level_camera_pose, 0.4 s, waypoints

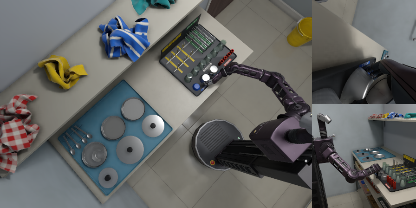R 372 1260 467, -74 57 35, -33 14 -93, 65, tips 16 5 105, 18 89 104, 1 77 106, -11 90 102, -24 88 86. Base. Camera 1290, 0 98 21, 100 0 0
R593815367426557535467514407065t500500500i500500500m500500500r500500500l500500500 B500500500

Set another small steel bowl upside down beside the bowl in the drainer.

R593815367426557535467514407076t500490499i500503499m500508500
